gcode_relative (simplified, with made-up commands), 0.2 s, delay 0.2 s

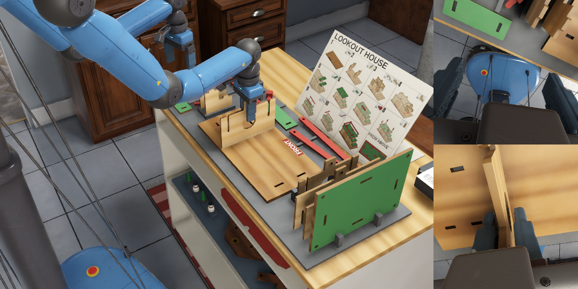R 590 -201 120, 0 0 -100, -26 -97 0, 21. L 555 66 213, 0 0 -100, 0 -100 0, 94. Base. Camera -322 -1057 1063, 51 57 -65, 71 -70 -5

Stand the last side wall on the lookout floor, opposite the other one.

T1 G91 G1 X0.6 Y0.8 Z27.4
